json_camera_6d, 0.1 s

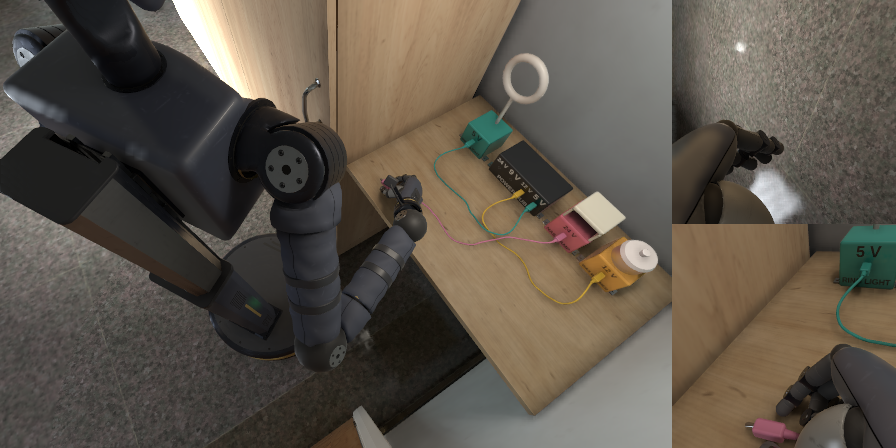R 148 -108 915, -45 -20 87, 76 -59 26, 13, tips 16 27 124, 15 67 126, 6 44 74, -10 41 66, -22 39 60. L -473 -83 1140, -37 78 50, 43 62 -65, 96, tips 15 12 123, 21 -106 124, 4 -106 125, -13 -107 122, -28 -104 102. Base. Camera 1648, 0 -40 -92
{"right": {"position": [0.148, -0.108, 0.915], "rotation": [-0.465, -0.782, -0.414, 0.765, -0.591, 0.257], "gripper": 0.013, "thumb": [0.016, 0.027, 0.124], "index": [0.015, 0.067, 0.126], "middle": [0.006, 0.044, 0.074], "ring": [-0.010, 0.041, 0.066], "little": [-0.022, 0.039, 0.060]}, "left": {"position": [-0.473, -0.083, 1.140], "rotation": [0.823, 0.027, 0.568, 0.431, 0.623, -0.654], "gripper": 0.096, "thumb": [0.015, 0.012, 0.123], "index": [0.021, -0.106, 0.124], "middle": [0.004, -0.106, 0.125], "ring": [-0.013, -0.107, 0.122], "little": [-0.028, -0.104, 0.102]}, "base": [0.000, 0.000, 0.000]}

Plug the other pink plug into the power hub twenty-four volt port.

{"right": {"position": [0.147, -0.107, 0.917], "rotation": [-0.464, -0.785, -0.411, 0.765, -0.589, 0.262], "gripper": 0.003, "thumb": [0.015, 0.034, 0.124], "index": [0.015, 0.062, 0.125], "middle": [0.006, 0.044, 0.074], "ring": [-0.010, 0.040, 0.066], "little": [-0.021, 0.039, 0.060]}, "left": {"position": [-0.473, -0.083, 1.140], "rotation": [0.823, 0.027, 0.568, 0.431, 0.622, -0.654], "gripper": 0.096, "thumb": [0.015, 0.012, 0.123], "index": [0.021, -0.106, 0.124], "middle": [0.004, -0.106, 0.125], "ring": [-0.013, -0.107, 0.122], "little": [-0.028, -0.104, 0.102]}, "base": [0.000, 0.000, 0.000]}
